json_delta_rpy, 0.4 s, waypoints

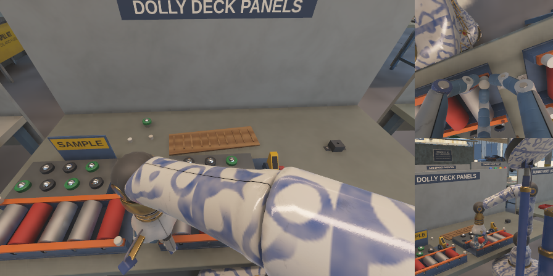R 201 248 924, 0 1 -100, 77 63 1, 18, tips 0 -17 146, 16 9 146, -14 8 146. Base. Camera 22 147 1418, 73 -3 -69, -5 -100 0

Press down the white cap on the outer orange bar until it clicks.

{"arm": {"position": {"x": -0.5, "y": 0.8, "z": 15.8}, "rotation": {"roll": -0.9, "pitch": 0.5, "yaw": 0.0}, "grip": 0.21, "thumb": {"thumb_x": 0.0, "thumb_y": -5.7, "thumb_z": 0.0}, "index": {"index_x": 4.7, "index_y": 2.8, "index_z": 0.1}, "middle": {"middle_x": -6.1, "middle_y": 3.5, "middle_z": 0.1}}}
